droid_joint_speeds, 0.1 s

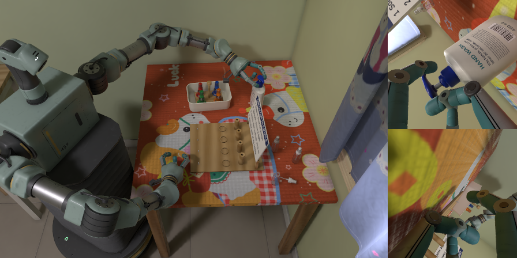R joints 88 0 -130 82 -146 -36 -118, 386 213 22, -36 84 -40, -14 38 92, 48, tips 0 29 103, 30 17 147, -30 17 147. L joints 80 85 -98 62 -19 37 86, 552 677 138, 90 -16 -40, -39 7 -92, 50, tips 0 -28 102, 31 -17 147, -31 -18 147. Torso joints 253. Base. Camera 828 -375 1102, -32 55 -77, 88 48 -3

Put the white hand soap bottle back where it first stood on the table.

[0.31, 0.13, 0.03, 0.26, 0.04, -0.01, 0.13, 0.66, 0.000, 0.000, 0.000, 0.000, 0.000, 0.000, 0.000, 0.000, 0.000, 0.22, 0.27, 0.06, 0.28, -0.54, 0.06, 0.43, 0.64, 0.000, 0.000, 0.000, 0.000, 0.000, 0.000, 0.000, 0.000, 0.000, 0.000, 0.000, 0.000, 0.00]
